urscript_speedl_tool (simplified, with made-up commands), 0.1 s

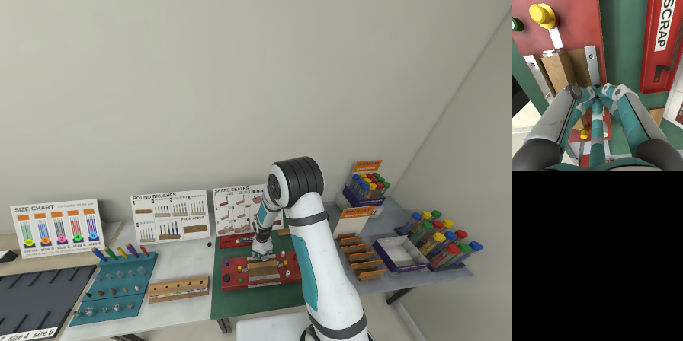R 29 866 449, 0 100 1, 82 -1 57, 9, tips 0 -13 147, 12 -4 147, 8 11 147, -7 10 147, -12 -4 147. Base. Camera 958, 0 60 80, 100 0 0

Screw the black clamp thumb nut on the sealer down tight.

speedl(in_tool([0.000, 0.006, 0.007, -0.01, -0.01, -1.89]), a=5)
rq_move(243)
set_thumb([0.000, 0.000, 0.000])
set_index([0.000, 0.000, 0.000])
set_middle([0.000, 0.000, 0.000])
set_ring([0.000, 0.000, 0.000])
set_little([0.000, 0.000, 0.000])
set_base([0.000, 0.000, 0.00])
